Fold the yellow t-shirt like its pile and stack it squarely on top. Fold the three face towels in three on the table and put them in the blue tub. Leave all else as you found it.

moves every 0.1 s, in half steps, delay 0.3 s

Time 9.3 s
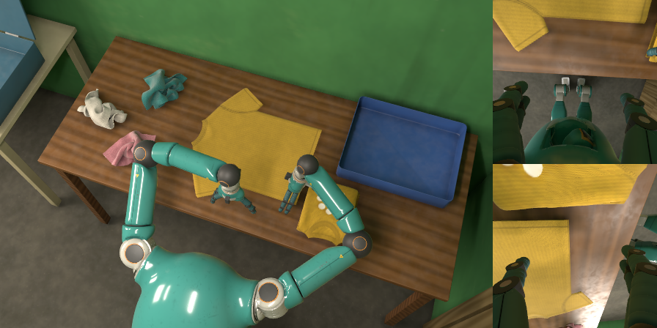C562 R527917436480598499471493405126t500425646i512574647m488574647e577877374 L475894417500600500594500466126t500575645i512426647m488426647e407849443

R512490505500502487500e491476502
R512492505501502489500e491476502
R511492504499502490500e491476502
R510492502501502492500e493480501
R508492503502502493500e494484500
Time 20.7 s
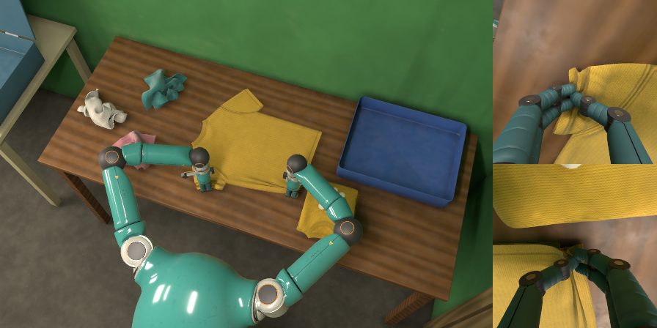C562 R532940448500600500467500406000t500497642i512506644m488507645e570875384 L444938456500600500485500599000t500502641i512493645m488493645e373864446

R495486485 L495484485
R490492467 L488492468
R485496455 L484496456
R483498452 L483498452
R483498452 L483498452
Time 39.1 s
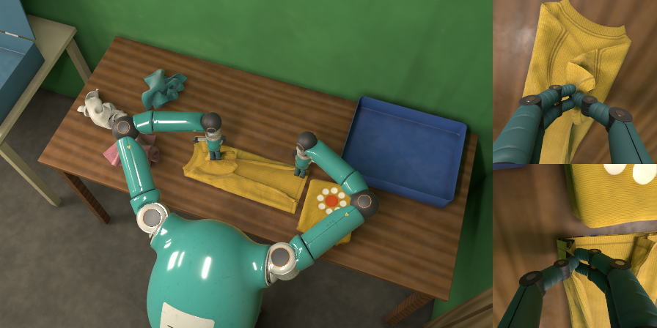C562 R541932466500600500463500407000t500497642i512507645m488506645e585872405 L455921479500600500500500600000t500505642i512494645m488494645e382859473

R499510493 L493532482500484500500
R498510494 L491530484499484498500
L494518490499490498500
R500502500 L497506497500496500500
hold
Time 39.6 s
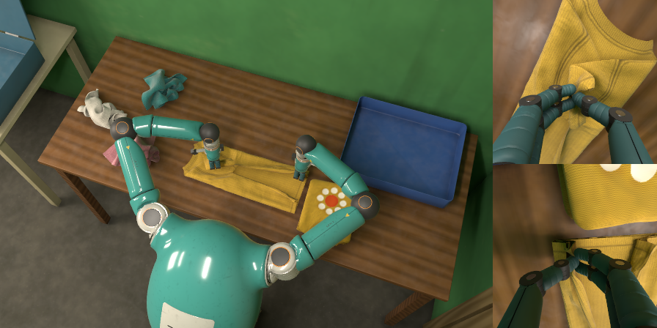C562 R541935464500600500463500407000t500497642i512507645m488506645e585872405 L453929475500600500487500599000t500505642i512494645m488494645e381860473

hold
hold
R499502496 L501506502
R498506491 L501514502
R498508491 L501518502
R496508493t500515491 L503516500t500485492
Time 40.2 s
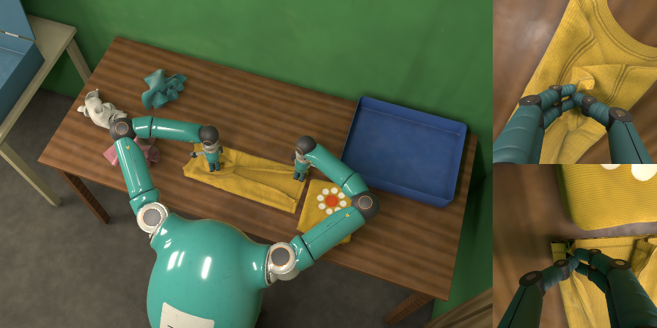C562 R540935464500600500463500407000t500497642i512507645m488506645e586873405 L453931474500600500483500599000t500505642i512494645m488494645e380861473

R497506490t500508495i500492496m500491496 L503510497t500492496i500508496m500508496
R497504490t500495501i500503500m500503500 L502504493t500505501i500496500m500496500
R497502490t500485503i500510502m500511501 L501500489t500515503i500488501m500487501
R497502490t500483504i500512502m500512502 L502500487t500517504i500486502m500486502
R497500490m500510502 L502500487t500514503
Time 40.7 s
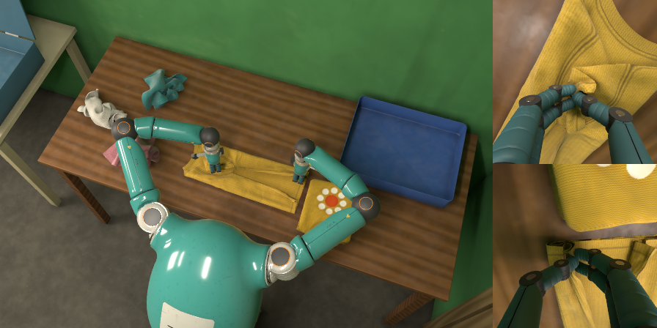C562 R540937462500600500463500407000t500497642i512507645m488506645e586873404 L453934474500600500483500599000t500505642i512493645m488494645e381862474

R497500490t500495501i500504501m500504501 L504500489t500506501i500495501m500495501
R497502490 L502500490t500501500
R497502490 L501500489
R495502488 L501500483
R494500487 L503500479
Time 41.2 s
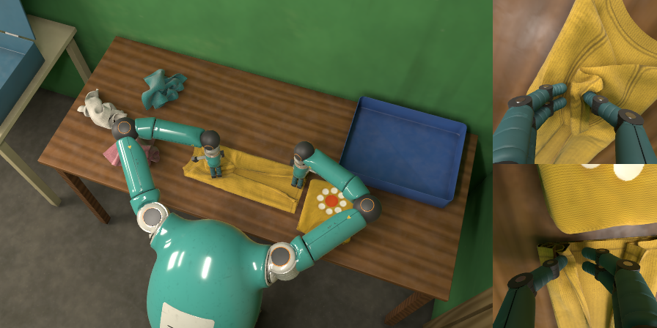C562 R539937459500600500463500407020t500480646i512518647m488518647e587873402 L454934471500600500483500599024t500522646i512480647m488480647e382862474

R495500485 L503498476
R495500485 L503498476
R495502485 L503500476
R495502485 L502500477
R495500485 L502500477
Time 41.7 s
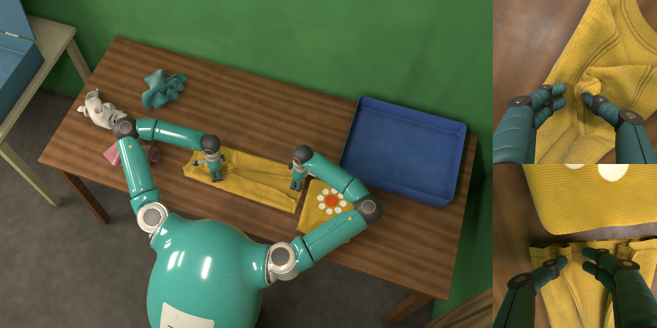C562 R538938456500600500463500407020t500481646i512518647m488518647e588873401 L454934467500600500483500599024t500521646i512480647m488480647e383861474

R494500487 L503500476
R495500485 L503498476
R495498485 L503496479e509488498
R497480490 L498482486
R498462494e498480494 L492468491
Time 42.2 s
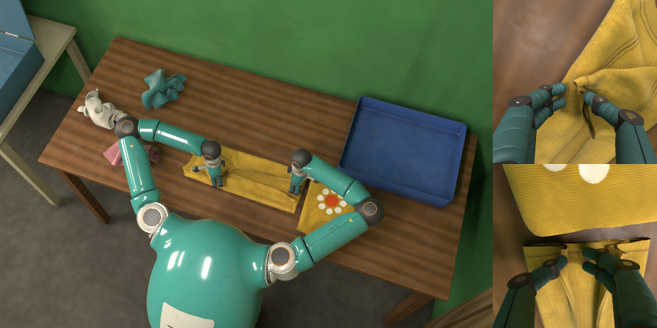C562 R536938452500600500463500407020t500481646i512518647m488518647e589873399 L455934460500600500483500599024t500521646i512480647m488480647e385861474

R499452496e496474493 L490460495
R498450494 L489460496
R498450494 L492460497
R499454496 L492462497
R500472497 L495476497
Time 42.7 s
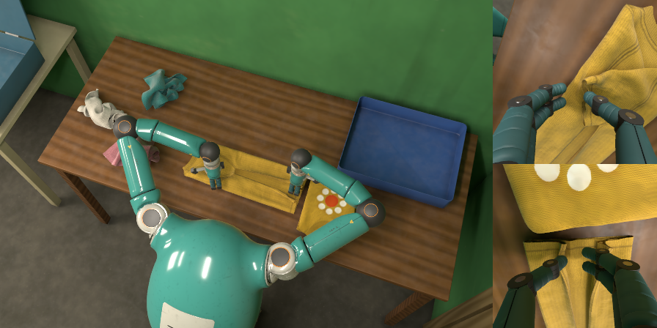C562 R535931449500600500463500407020t500481646i512518647m488518647e589869397 L454928457500600500483500599024t500521646i512480647m488480647e383857472

hold
hold
hold
B500502500
B500507500
